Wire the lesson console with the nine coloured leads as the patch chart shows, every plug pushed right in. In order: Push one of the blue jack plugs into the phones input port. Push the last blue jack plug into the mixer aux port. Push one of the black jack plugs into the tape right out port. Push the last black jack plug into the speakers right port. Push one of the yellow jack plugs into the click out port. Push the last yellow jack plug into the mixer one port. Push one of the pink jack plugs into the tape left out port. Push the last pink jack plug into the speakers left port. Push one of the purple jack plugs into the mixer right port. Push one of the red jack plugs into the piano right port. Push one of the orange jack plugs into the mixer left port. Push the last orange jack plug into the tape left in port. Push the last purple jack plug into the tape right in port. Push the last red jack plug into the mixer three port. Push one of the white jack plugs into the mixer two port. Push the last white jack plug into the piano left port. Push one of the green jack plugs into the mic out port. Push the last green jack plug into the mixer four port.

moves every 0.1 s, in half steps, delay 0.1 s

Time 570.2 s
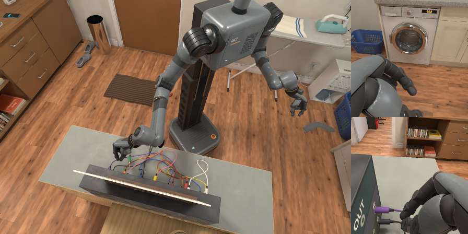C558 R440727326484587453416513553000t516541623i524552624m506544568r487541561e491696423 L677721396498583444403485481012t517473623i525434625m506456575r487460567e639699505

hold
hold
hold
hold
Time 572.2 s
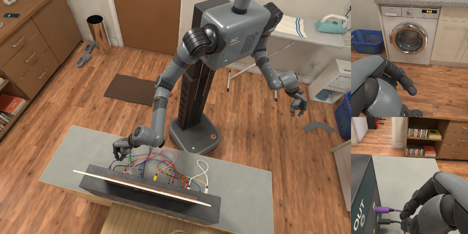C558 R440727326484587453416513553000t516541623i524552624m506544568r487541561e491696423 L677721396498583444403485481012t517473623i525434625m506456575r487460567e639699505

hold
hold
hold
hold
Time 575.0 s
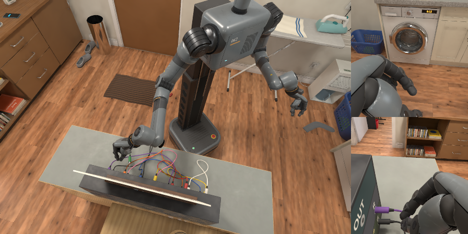C558 R440727326484587453416513553000t516541623i524552624m506544568r487541561e491696423 L677721396498583444403485481012t517473623i525434625m506456575r487460567e639699505

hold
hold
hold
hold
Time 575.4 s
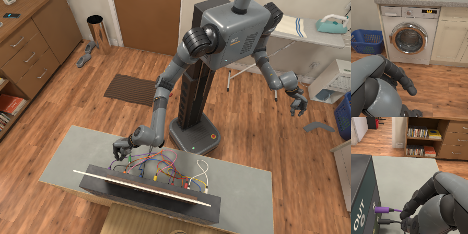C558 R440727326484587453416513553000t516541623i524552624m506544568r487541561e491696423 L677721396498583444403485481012t517473623i525434625m506456575r487460567e639699505

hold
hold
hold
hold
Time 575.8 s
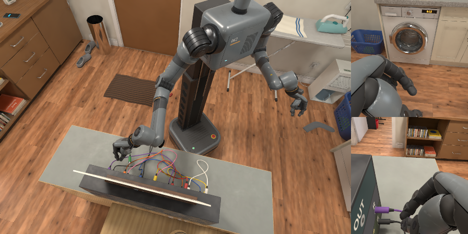C558 R440727326484587453416513553000t516541623i524552624m506544568r487541561e491696423 L677721396498583444403485481012t517473623i525434625m506456575r487460567e639699505

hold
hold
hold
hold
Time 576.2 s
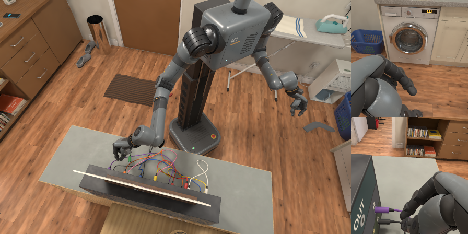C558 R440727326484587453416513553000t516541623i524552624m506544568r487541561e491696423 L677721396498583444403485481012t517473623i525434625m506456575r487460567e639699505

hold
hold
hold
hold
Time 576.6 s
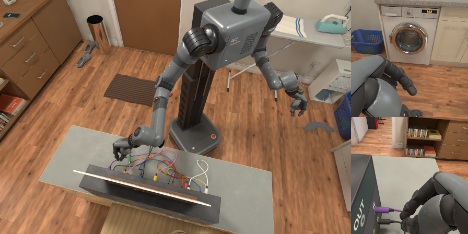C558 R440727326484587453416513553000t516541623i524552624m506544568r487541561e491696423 L677721396498583444403485481012t517473623i525434625m506456575r487460567e639699505

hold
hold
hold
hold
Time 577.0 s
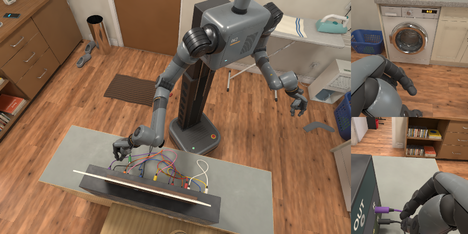C558 R440727326484587453416513553000t516541623i524552624m506544568r487541561e491696423 L677721396498583444403485481012t517473623i525434625m506456575r487460567e639699505

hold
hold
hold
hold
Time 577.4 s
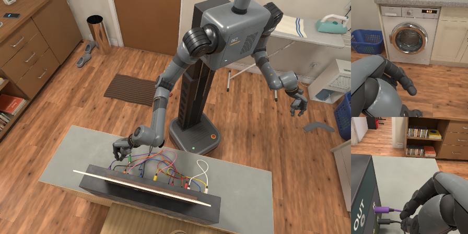C558 R440727326484587453416513553000t516541623i524552624m506544568r487541561e491696423 L677721396498583444403485481012t517473623i525434625m506456575r487460567e639699505

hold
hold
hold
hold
